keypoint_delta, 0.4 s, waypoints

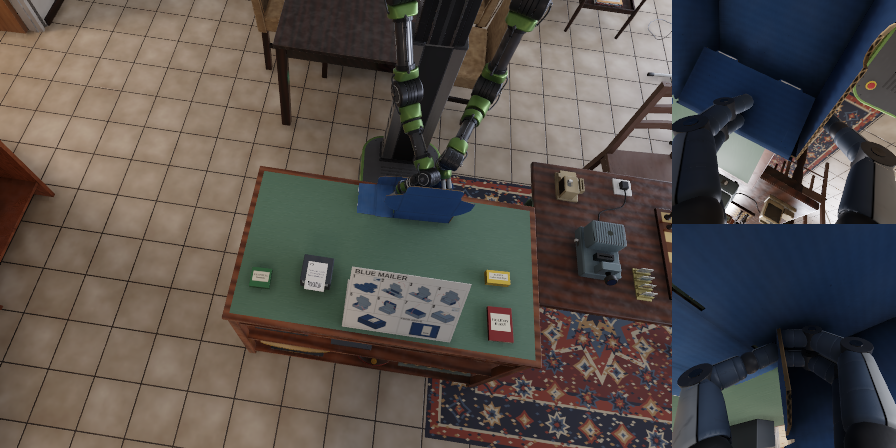R 369 1793 916, -7 95 -32, 86 -10 -50, 0, tips 0 -11 124, 12 3 128, -12 2 129. L 546 1731 994, 15 95 -29, -14 31 94, 75, tips 0 46 145, 12 -40 147, -12 -51 146. Base. Camera 1797, 5 90 43, 100 -5 0

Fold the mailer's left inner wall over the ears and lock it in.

R498515508493500506501500501t500513493i500485493m500488493 L507515491464498515467518520t500500500i500496500m500511501 B500500500
